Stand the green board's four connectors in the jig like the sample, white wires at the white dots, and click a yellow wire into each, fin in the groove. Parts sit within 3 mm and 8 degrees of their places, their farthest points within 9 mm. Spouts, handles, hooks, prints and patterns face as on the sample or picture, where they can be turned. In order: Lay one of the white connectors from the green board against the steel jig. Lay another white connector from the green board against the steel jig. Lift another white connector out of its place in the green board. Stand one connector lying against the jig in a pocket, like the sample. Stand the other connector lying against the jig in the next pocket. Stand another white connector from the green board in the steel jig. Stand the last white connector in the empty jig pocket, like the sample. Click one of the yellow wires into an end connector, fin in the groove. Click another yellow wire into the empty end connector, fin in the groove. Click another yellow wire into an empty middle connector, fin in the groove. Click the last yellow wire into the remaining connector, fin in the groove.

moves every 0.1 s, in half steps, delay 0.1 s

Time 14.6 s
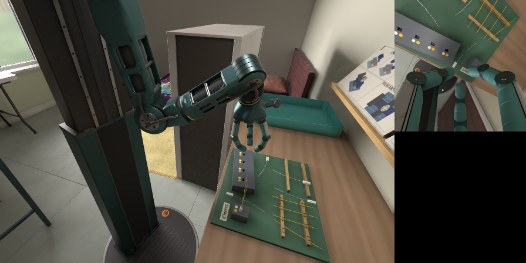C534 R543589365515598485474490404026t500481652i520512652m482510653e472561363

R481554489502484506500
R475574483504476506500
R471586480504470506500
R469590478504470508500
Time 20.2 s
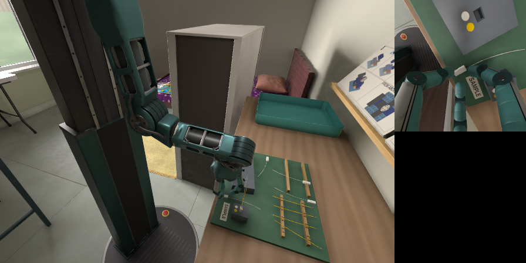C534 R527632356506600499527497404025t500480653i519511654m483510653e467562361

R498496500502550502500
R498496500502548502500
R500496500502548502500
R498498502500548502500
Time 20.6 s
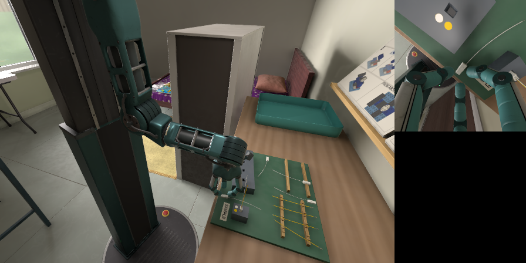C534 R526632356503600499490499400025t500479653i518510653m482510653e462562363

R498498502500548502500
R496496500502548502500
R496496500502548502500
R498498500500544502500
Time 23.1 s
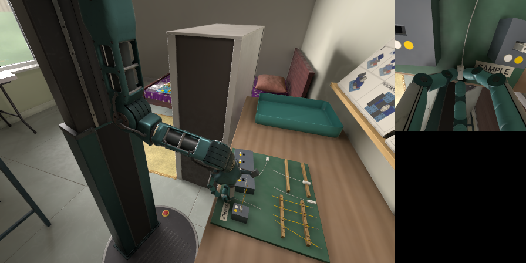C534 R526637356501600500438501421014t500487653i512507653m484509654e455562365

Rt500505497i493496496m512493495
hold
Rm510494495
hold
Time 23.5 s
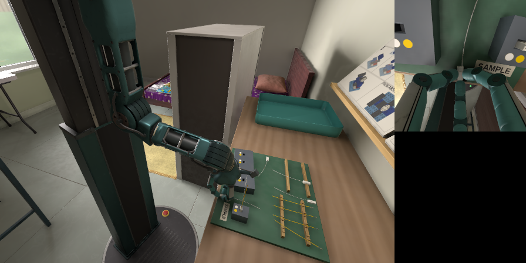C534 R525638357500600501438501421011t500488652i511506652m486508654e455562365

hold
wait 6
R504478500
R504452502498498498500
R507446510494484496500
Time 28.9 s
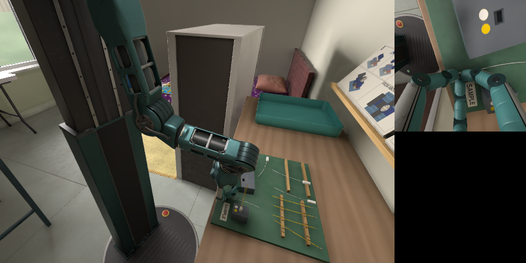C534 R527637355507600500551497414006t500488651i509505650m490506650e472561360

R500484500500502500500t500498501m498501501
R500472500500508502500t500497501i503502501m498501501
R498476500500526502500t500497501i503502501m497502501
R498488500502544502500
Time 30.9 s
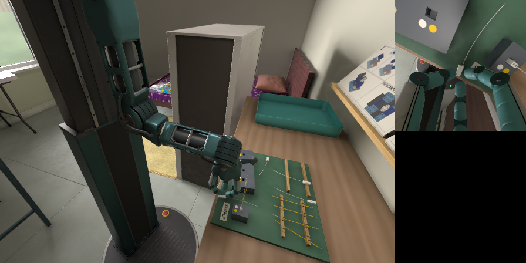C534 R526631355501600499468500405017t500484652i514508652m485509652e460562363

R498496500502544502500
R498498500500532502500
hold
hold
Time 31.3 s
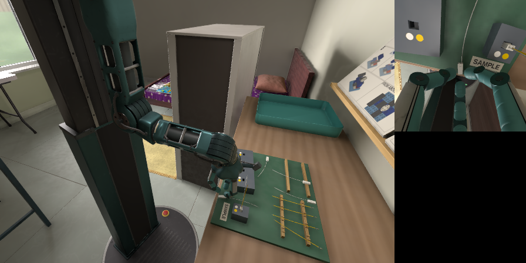C534 R525630356500600500444500417017t500484652i514508652m485509652e455562365

Rt500497500i503502500m501499500
hold
hold
hold
hold
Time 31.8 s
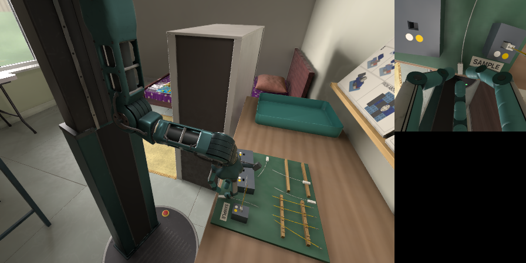C534 R526630356500600500444500417020t500481652i517510652m486508652e455562365

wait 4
R492514500500498500500
R488528501
R492530500500498498500
R500526500
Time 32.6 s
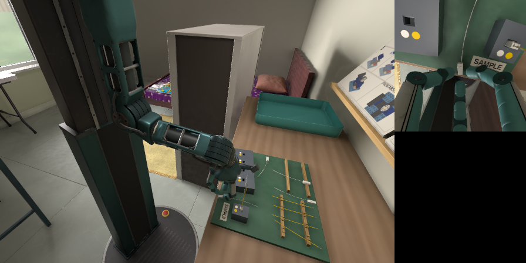C534 R524633356500600500445500417020t500481652i517510652m486508652e455562365

R506516500
R512506499
hold
hold
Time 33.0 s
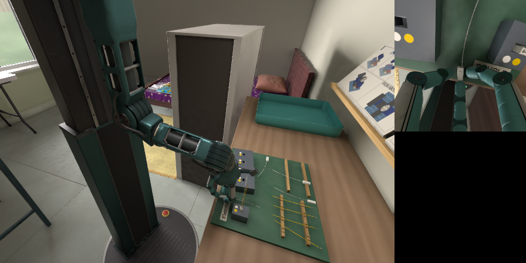C534 R525637356501600500445500416020t500481652i517510652m486508652e456562365

hold
hold
hold
hold
hold
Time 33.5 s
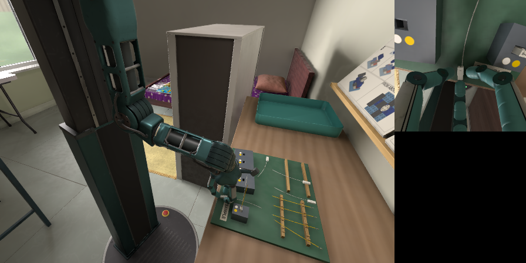C534 R525637356501600500445500416020t500481652i517510652m486508652e456562365

R498502500500498502500t500505500i497498500m504498500
R498504500
R500504500t500505500m504498500
Rt500505500i497498500m504498500
R500504498t500504500i497498500m504498500
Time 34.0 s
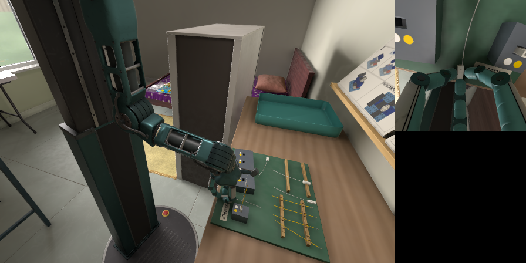C534 R525637356500600500446500416013t500485652i515509652m489506652e457562365

Rt500505500i497498500m504498500
R500504498t500501499i499499499m502499499
Rt500504497i495497497m505497496
Rt500505497i493496496m507496496
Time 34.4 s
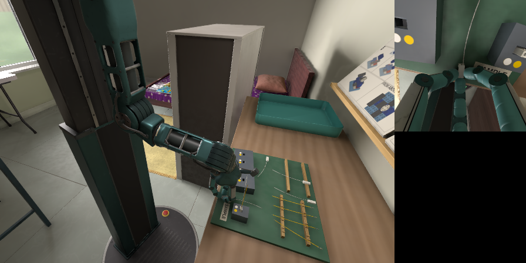C534 R525637356500600500446500416008t500488653i514508653m491505653e457562365

hold
Rm505497497
hold
hold
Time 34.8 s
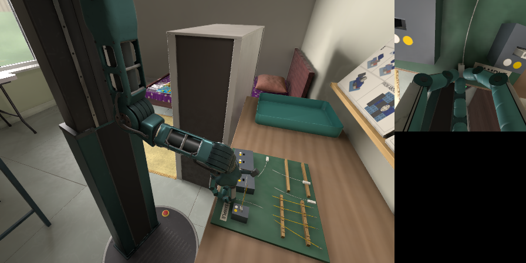C534 R525638355500600500446500416006t500489652i513507652m493504652e457562365

R500474500
R500448502500498500500
R509446512496482496500t500501500i499500500m502499500
R517460523493462490500t500502499m502499499
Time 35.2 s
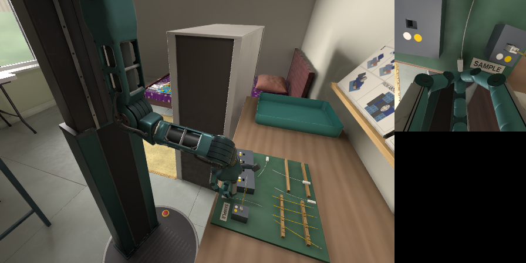C534 R526631356501600500448500415001t500491651i509505650m495503650e456562365

R524476529491452486500t500502501i500500503m501500502
R515490519494468492500t500503501m502499502
R506498506t500503501i498499502
Rt500505500i496498500
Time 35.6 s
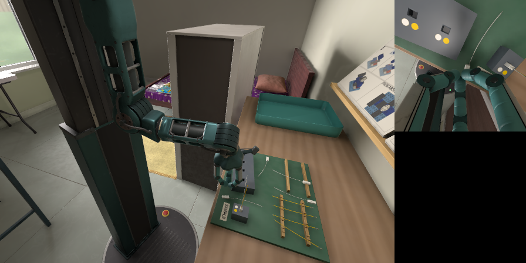C534 R529626360508600495471498404002t500491653i510506653m494503653e457562365

Ri495497499m502499499
R500500500500500500500t500498500i502501500m498501500
Rt500498500i502501500
Rm498501500
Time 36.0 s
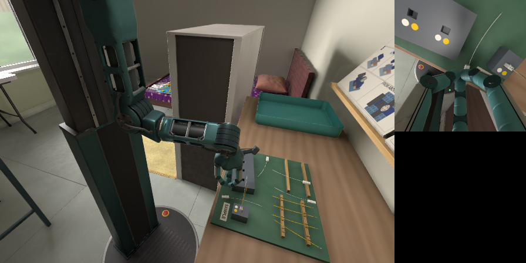C534 R530626360508600495471498404002t500491654i509505653m493504654e457562365

Rt500498500i502501500m498501500
Ri502501500
Rm498501500
Rt500498500i502501500
Ri502501500m498501500
Rt500498500m498501500
Rt500498500i502501500
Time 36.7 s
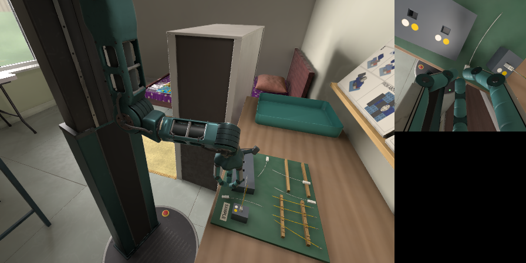C534 R530626360508600495471498404010t500487654i512507653m490506654e457562364

Ri502501500m498501500
Rt500498500m498501500
Ri502501500
Rt500498500m498501500
R496506494502510502500m498501500
R489514487504524506500t500498500
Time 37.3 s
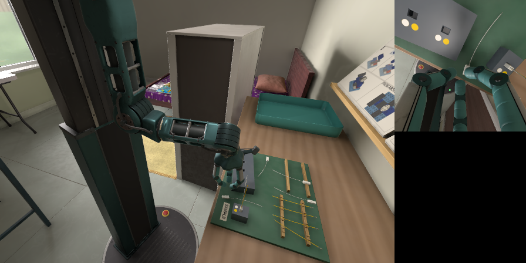C534 R530626360507600495471498404016t500484654i515509653m487508654e457562364

R487520481506532508500m498501500
R487520481506534508500t500498500m498501500
R489526485506528506500t500499499i500500499
R493536490504518504500m498501500
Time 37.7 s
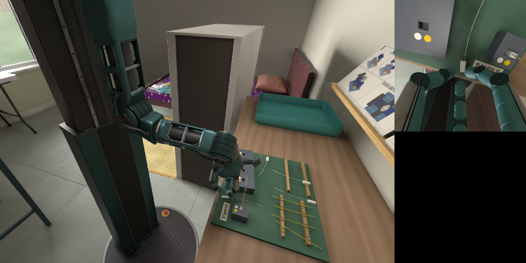C534 R527631356501600499450500414019t500482654i515509653m485509654e456562365

R498534496
R500524498t500501499
R500514500m500500499
hold
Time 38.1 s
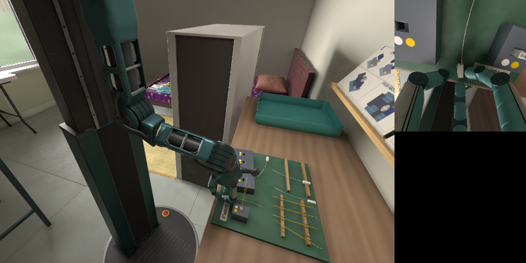C534 R526637355500600500445500416020t500482653i515509652m484510654e457562365

hold
R500504500498500500500t500501500i499500500m502499500
R500506498t500505500i496498500m505497500
hold
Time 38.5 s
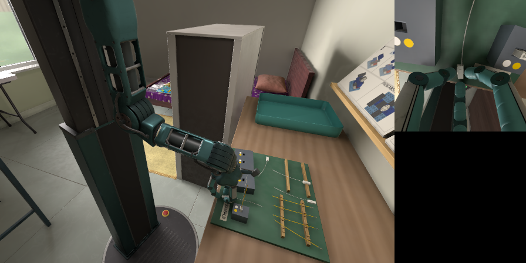C534 R526637355500600500445500416018t500483652i515509652m484509652e457562364

Rt500505500i496498500
Ri496497500m505497500
Rt500499500i500500499m505497500
R500506500t500499500i501500500m505497500
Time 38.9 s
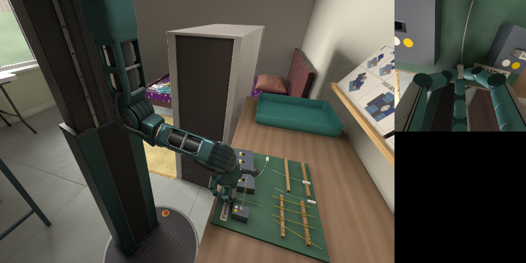C534 R526637355500600500445500416009t500487653i512507653m490506653e457562364

Rt500503499i497498499m502499499
Rt500507498i492495497m505497497
Rt500507497i490494496
Ri492495496m505497497
hold
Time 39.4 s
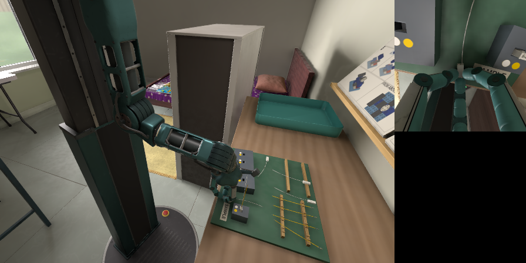C534 R526637355500600500445500416007t500488652i512507653m492505652e457562364

Ri493495496
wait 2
Rt500505498i494495497m503498498
Rt500504498i495496497m502499498
Rt500504499i495496498m502499499
R498502500t500503499i496496498m501499499
R498500500i496496498
R500498500i496496498
R500492500i496496498m501500500
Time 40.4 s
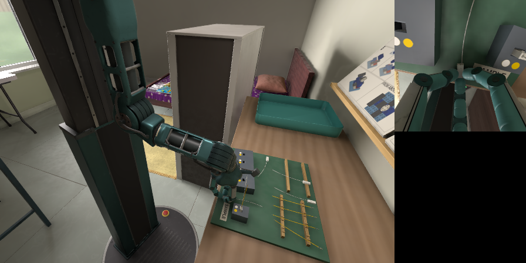C534 R526637355500600499445500416007t500488653i512507653m492505652e457562365

R500488500i496496498
Ri496496498m500500501
R500496500i496496498
Rm502499499
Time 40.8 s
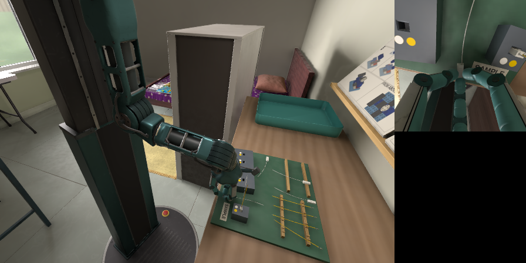C534 R526636355500600499445500416006t500488652i511507653m492505652e457562365

Rm503498498
Rt500498500i501501500m499501500
Rm499501500
hold
Rt500498500i501501500m499501500
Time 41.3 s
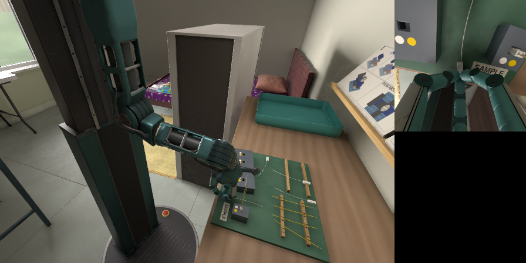C534 R526635355500600500445500416004t500489651i509505651m492505652e457562365

hold
Rt500498500
Rt500498500i501501500m499501500
Rt500498501
Rt500497501
Ri501501500m499501500
Rt500498500
Rt500498500i502501500
Rm499501500
R500498500i504503501m495503500
R502480502500496500500
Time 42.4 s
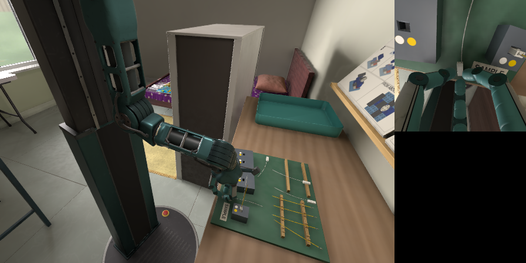C534 R526635355500600500445500416012t500483652i512507651m489506652e457562365

R504462504500488500500m496502501
R506468504500474500500
R508482504498460498500
R508490506498454498500
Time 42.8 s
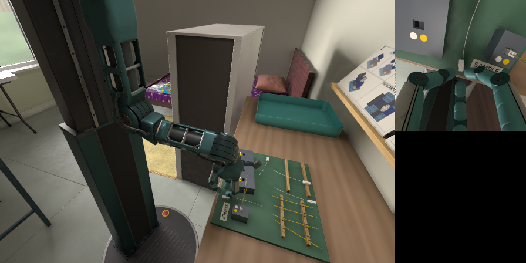C534 R527630356500600499454500411019t500482652i515509652m484509653e457562364

R508492506498454500500
R510494503498456500500
R510494503498458498500
R504496504500474500500
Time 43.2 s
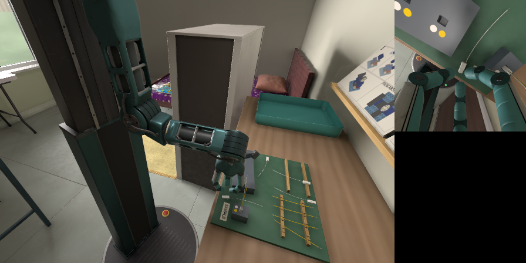C534 R529628357502600498486498401019t500482652i515509652m484509653e463562362

hold
hold
R500500500
hold
Rt500490504i509505504m492505503
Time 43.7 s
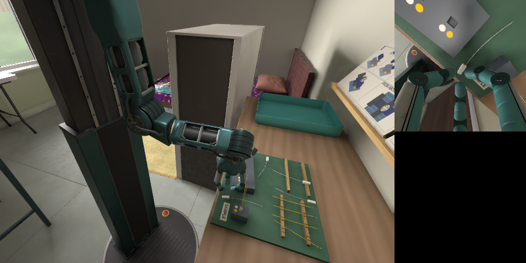C534 R529627357502600498498498400019t500482652i515509652m484509653e465562362

Rt500470507i526515506m473515506
Rt500450504i537522505m455526503
Rt500450499i541524500m452527497
Rt500466496i532518496m465520494
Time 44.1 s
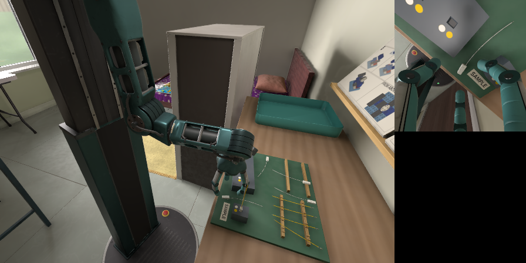C534 R529627357502600498498498400070t500455659i536521658m462522659e465562362

Rt500479494i524514494
hold
hold
hold
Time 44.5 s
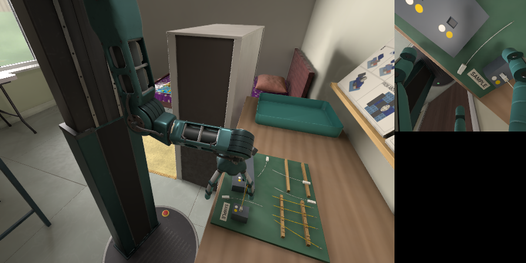C534 R529627357502600498497498400148t500417653i571541653m428542653e465562362

hold
Rt500506500i498499500m502499500
R500500500500498498500t500514500i493496500m507496500
Ri490494500m510494500
